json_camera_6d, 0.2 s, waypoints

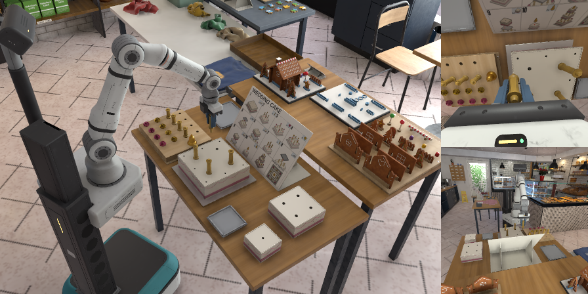R -41 -107 1830, 0 75 66, 56 55 -62, 23. Base. Camera 1330, 1 -75 -66
{"arm": {"position": [-0.041, -0.107, 1.830], "rotation": [0.832, -0.368, 0.416, 0.555, 0.552, -0.622], "gripper": 0.023}, "base": [0.000, 0.000, 0.000]}

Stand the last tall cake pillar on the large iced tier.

{"arm": {"position": [-0.021, -0.087, 1.800], "rotation": [0.832, -0.368, 0.415, 0.555, 0.548, -0.626], "gripper": 0.000}, "base": [0.000, 0.000, 0.000]}
